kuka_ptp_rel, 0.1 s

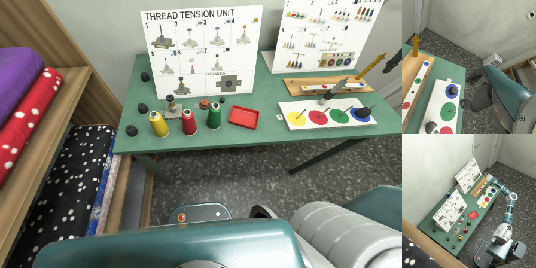R joints 115 75 -102 73 -127 112 -87, 442 -632 200, -3 0 -100, -33 -94 1, 46, tips 15 16 125, 24 77 126, 6 77 126, -10 40 65, -22 40 58. Torso joints 555. Base. Head -5 60. Camera 118 -11 480, 50 -4 -87, -9 -100 0

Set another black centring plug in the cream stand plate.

PTP_REL {A1 0.37, A2 -2.00, A3 0.57, A4 0.53, A5 0.38, A6 1.01, A7 -0.92}
GRIP(45.8)
SET_ring({ring_x 0.1, ring_y 0.0, ring_z 1.0})
